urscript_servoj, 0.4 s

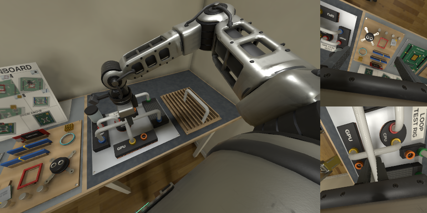R joints 103 27 -112 109 -84 72 -4, 395 -80 108, 0 0 -100, 99 -14 0, 15. L joints 119 56 -97 109 -68 101 -125, 390 238 294, 0 0 -100, 0 100 0, 110. Torso joints 426. Base. Head -33 47. Camera 107 -43 471, 57 -37 -73, -54 -84 0
servoj([1.8003, 0.4794, -1.9554, 1.8956, -1.4591, 1.2485, -0.0674]) # right
rq_move(221) # right
servoj([2.0835, 0.9715, -1.6862, 1.9061, -1.1940, 1.7661, -2.1853]) # left
rq_move(0) # left
set_torso([0.426])
set_base([0.000, 0.000, 0.0000])
set_head([-0.5754, 0.8194])

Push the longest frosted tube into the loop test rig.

servoj([1.8032, 0.4803, -1.9519, 1.8946, -1.4543, 1.2528, -0.0700]) # right
rq_move(182) # right
servoj([2.0822, 0.9723, -1.6870, 1.9080, -1.1954, 1.7640, -2.1849]) # left
set_torso([0.427])
set_base([0.000, 0.000, -0.0003])
